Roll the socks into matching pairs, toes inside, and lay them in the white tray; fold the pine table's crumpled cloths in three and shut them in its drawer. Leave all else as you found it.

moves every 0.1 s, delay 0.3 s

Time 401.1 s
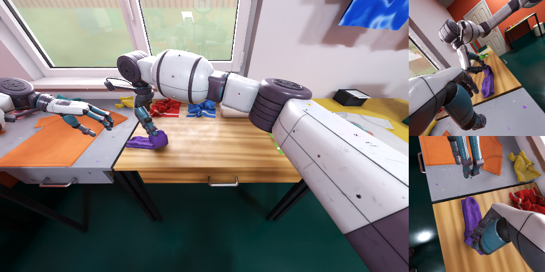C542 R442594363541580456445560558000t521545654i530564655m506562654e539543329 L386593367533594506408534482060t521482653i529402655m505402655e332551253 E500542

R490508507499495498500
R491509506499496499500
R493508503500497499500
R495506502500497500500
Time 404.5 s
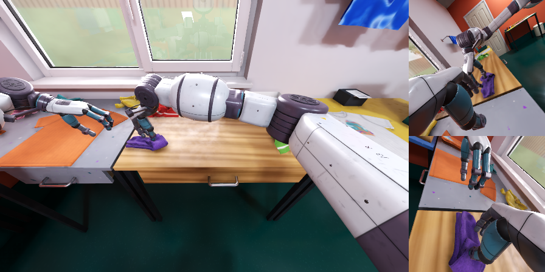C542 R431606371507600495419508558043t521526653i530589655m506589655e560554328 L386593367533594506408534482060t521482653i529402655m505402655e332551253 E500542

R499500501506500508500
R499500501506500509500
R499500501506500509500
R499501501506500509500t500501500
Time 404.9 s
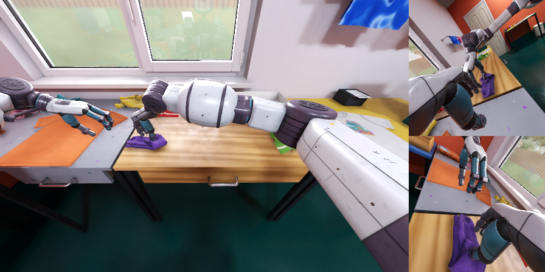C542 R430606371497600503419495558043t521526653i530589655m506589655e565557326 L386593367533594506408534482060t521482653i529402655m505402655e332551253 E500542

R499499501505500508500
R500499501504501506500
R500497501
R500496501
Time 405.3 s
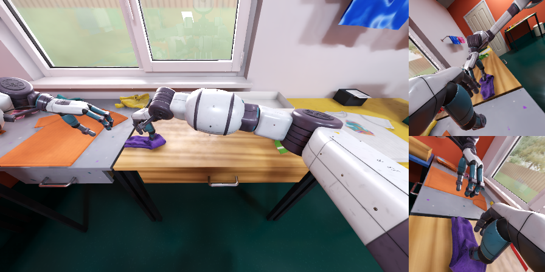C542 R429605372483598512420479557042t521527653i530589655m506589655e572565324 L386593367533594506408534482060t521482653i529402655m505402655e331551253 E500542

R500493500
R500490500e500490502
R501487500
R501487499
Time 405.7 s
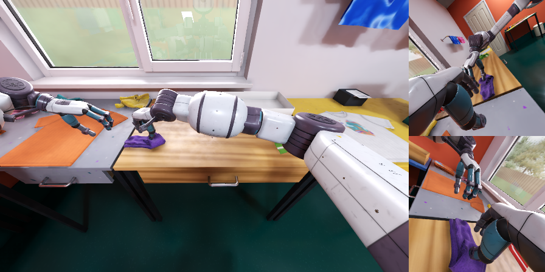C542 R429604372480597514421476557042t521527653i530589655m506589655e573566323 L386593367533594506408534482060t521482653i529402655m505402655e332551253 E500542

R501493499
R500497500
hold
hold
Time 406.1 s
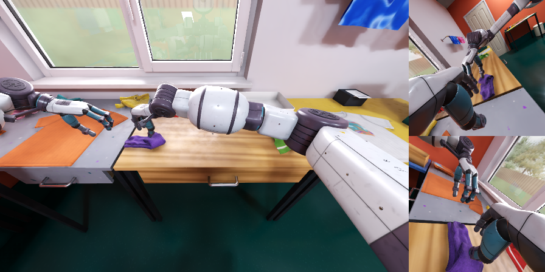C542 R430599372480597515421476557042t521527653i530589655m506589655e574562324 L386593367533594506408534482060t521482653i529402655m505402655e332551253 E500542

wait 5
R504500497499500499500m500499500 L497500500
R509500494498502498500t501506499i500496499m500498499 L494500500
R514499491498503497500t500501500i500499500m500498500 L490499499
R517499489497504496500t500504500i500498500m500498500 L487499498500499500500
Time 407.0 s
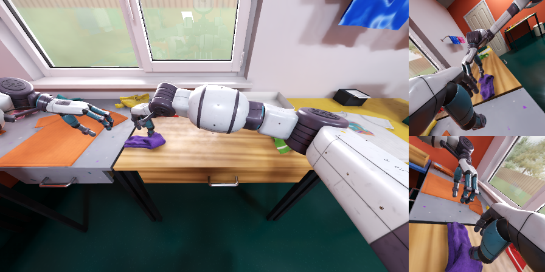C542 R430599372481597514421476557042t521527653i530589655m506589655e574562324 L385593367533594506408534482060t521482653i529402655m505402655e332551253 E500542

R518500488497506496500t501510498i500494499m500496499 L482498498500498500500
R517500488497507496500t500501500i500499500m500499500 L478498498
R514500487498507497500t500496500m500501500 L475498498500499500500
R512500488498507498500t499493501i500503501e506496499 L473499497500498500500
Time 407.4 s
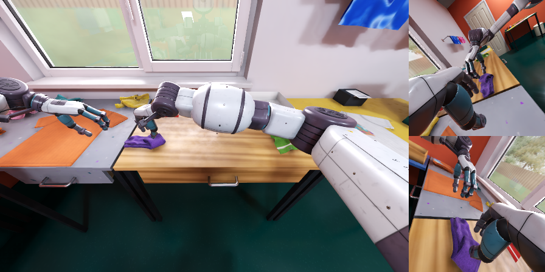C542 R437599367486598511424482563033t522533653i530586654m506586654e578561323 L380593367533594507408534481060t521482653i529402655m505402655e331551251 E500542

R509504488499509499500e504499499 L469499496
R507506490500509499500 L466498495500498500500
R503510492500506499500 L469499496
R501511497499503500500 L475500496499499501500
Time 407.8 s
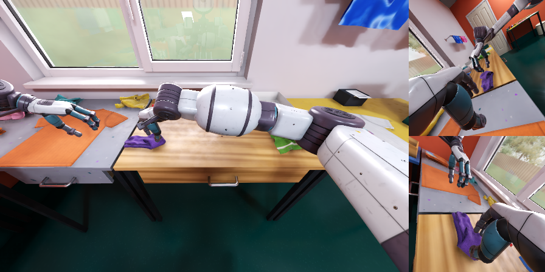C542 R442599363490599510430485570037t521529653i530587654m506587654e581561323 L370592366534594508409534479060t521482653i529402655m505402655e331551250 E500542

R500512498499501500500 L481500498499499501500
R501512500 L484500498
R501511499 L488500498500499500500
R500511500 L492500498
